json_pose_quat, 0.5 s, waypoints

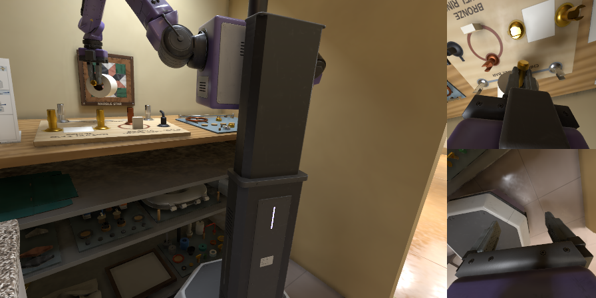R 201 -241 420, 0 0 -100, 0 -100 0, 94. L 458 504 1059, 0 0 -100, 23 97 0, 15. Base. Camera -671 387 1082, 89 -38 -27, -37 -93 7
{"right": {"position": [0.201, -0.241, 0.420], "rotation": [0.000, 1.000, 0.000, 0.000], "gripper": 0.094}, "left": {"position": [0.458, 0.504, 1.059], "rotation": [0.002, 0.113, 0.994, -0.001], "gripper": 0.015}, "base": [0.000, 0.000, 0.000]}

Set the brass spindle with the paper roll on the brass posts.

{"right": {"position": [0.200, -0.241, 0.421]}, "left": {"position": [0.459, 0.502, 1.059], "rotation": [0.005, 0.113, 0.994, -0.001], "gripper": 0.000}, "base": [0.000, 0.000, 0.137]}
